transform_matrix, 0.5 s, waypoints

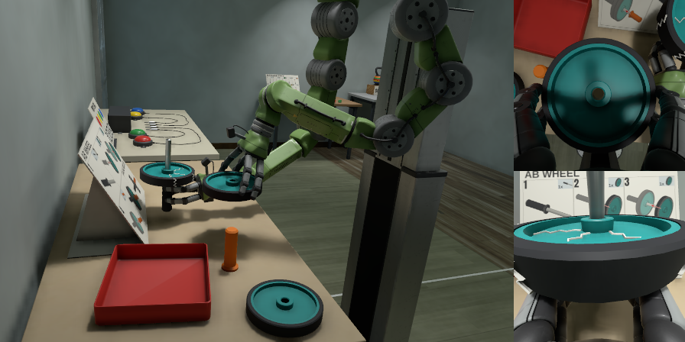R 611 -126 84, 99 -3 -12, -3 -100 0, 23, tips 19 -20 146, 18 19 146, -18 20 146, -18 -20 146. L 453 56 167, 40 3 -92, 6 -100 0, 126, tips 19 83 141, 18 -86 139, -18 -82 141, -18 79 142. Base. Camera 737 1020 536, -32 -90 -31, -95 31 7
right matrix: 0.120 -0.032 0.992 0.611 -0.002 -0.999 -0.032 -0.126 0.993 0.002 -0.120 0.084; gripper: 0.023; thumb: 0.019 -0.020 0.146; index: 0.018 0.019 0.146; middle: -0.018 0.020 0.146; ring: -0.018 -0.020 0.146
left matrix: 0.916 0.065 0.396 0.453 0.059 -0.998 0.028 0.056 0.397 -0.002 -0.918 0.167; gripper: 0.126; thumb: 0.019 0.083 0.141; index: 0.018 -0.086 0.139; middle: -0.018 -0.082 0.141; ring: -0.018 0.079 0.142
base: 0.000 0.000 0.000

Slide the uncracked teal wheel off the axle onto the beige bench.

right matrix: 0.127 -0.032 0.991 0.612 -0.001 -0.999 -0.032 -0.126 0.992 0.003 -0.127 0.084; gripper: 0.009; thumb: 0.019 0.011 0.130; index: 0.018 -0.025 0.115; middle: -0.017 -0.024 0.119; ring: -0.017 0.022 0.121
left matrix: 0.916 0.093 0.391 0.423 0.083 -0.996 0.045 0.068 0.393 -0.009 -0.919 0.058; thumb: 0.019 0.046 0.150; index: 0.019 -0.028 0.149; middle: -0.017 -0.030 0.149; ring: -0.017 0.029 0.149
base: 0.000 -0.001 -0.001
